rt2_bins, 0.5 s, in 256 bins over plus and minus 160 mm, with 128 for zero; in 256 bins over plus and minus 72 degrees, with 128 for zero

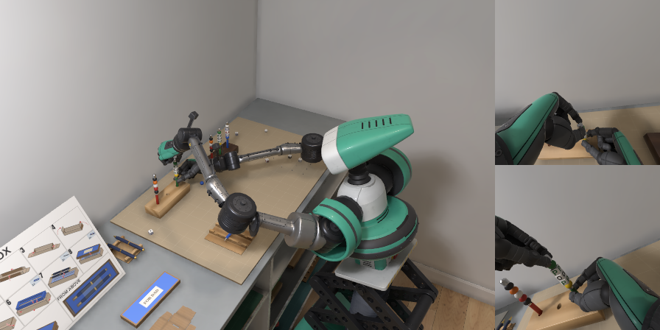R 719 259 75, 17 91 -37, 98 -18 1, 0, tips 16 37 125, 16 56 126, 6 45 63, -10 43 56, -22 42 51. L 720 265 171, 17 -36 -92, -89 -45 1, 0, tips 15 -36 124, 16 -58 125, 6 -44 71, -10 -40 63, -21 -39 56. Base. Camera -311 1120 1092, 51 -63 -58, -78 -63 1

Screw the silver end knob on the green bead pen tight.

0 128 128 128 128 128 128 255 128 128 128 128 128 128 128 128 128 128 128 128 128 128 128 129 129 129 127 127 91 255 128 128 128 128 129 128 128 128 125 128 128 126 128 128 126 128 128 128
